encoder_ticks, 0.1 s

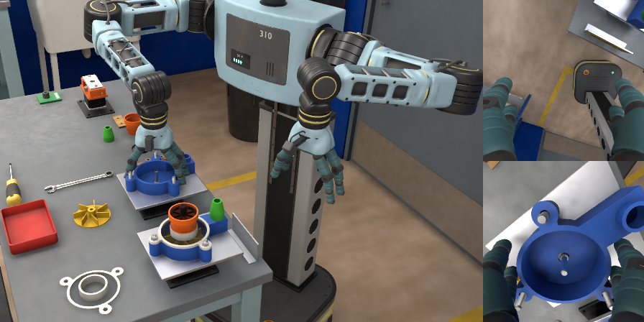R joints 95 23 -102 99 93 -80 -46, 439 -36 933, -1 0 -100, -52 86 0, 112, tips 19 -67 131, 19 66 131, -19 66 131, -19 -66 132. L joints 129 83 -116 124 -79 98 -50, 372 334 1045, 0 0 -100, 0 -100 0, 112, tips 19 66 131, 19 -66 131, -19 -66 131, -19 66 131. Torso joints 703. Base. Camera 1185 794 1682, -67 -51 -54, -63 78 3
3130,2310,887,3171,3110,1141,1522,112,19,-67,131,19,66,131,-19,66,131,-19,-66,132,3515,2996,730,3456,1147,3166,1482,112,19,66,131,19,-66,131,-19,-66,131,-19,66,131,703,0,0,2048

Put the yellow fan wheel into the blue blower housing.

3133,2311,890,3172,3114,1138,1521,110,19,-60,131,19,60,131,-19,60,131,-19,-60,131,3515,2996,730,3456,1147,3166,1482,112,19,66,131,19,-66,131,-19,-66,131,-19,66,131,703,0,0,2048
